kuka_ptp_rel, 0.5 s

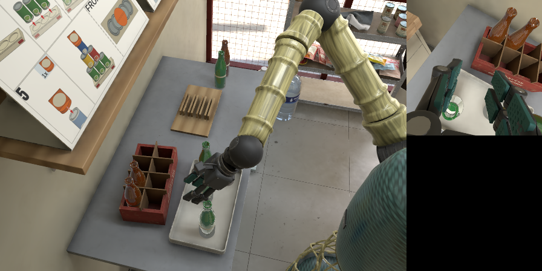R joints 135 21 67 118 -92 -59 82, 661 112 243, 56 18 -81, 29 -96 0, 47. Torso joints 527. Camera 468 631 1167, 19 -60 -77, -95 -30 0

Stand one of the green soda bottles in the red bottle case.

PTP_REL {A1 1.46, A2 -0.73, A3 1.10, A4 3.50, A5 0.12, A6 -0.24, A7 3.33}
